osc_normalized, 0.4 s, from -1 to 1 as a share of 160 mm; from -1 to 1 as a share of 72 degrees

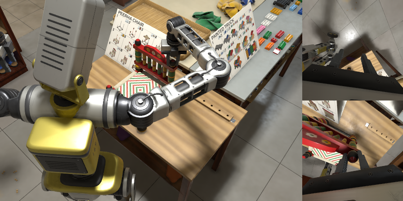R 463 -325 1029, 0 0 -100, 7 -100 0, 31. L 350 379 1079, 0 0 -100, 100 6 0, 54. Base. Camera -456 -288 1899, 62 4 -78, 7 -100 0

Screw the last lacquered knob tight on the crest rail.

[0.000, 0.000, 0.000, 0.000, 0.000, -0.215, 1.00, 0.000, 0.000, 0.000, 0.000, 0.000, 0.000, 0.02, 0.000, 0.000, 0.000]
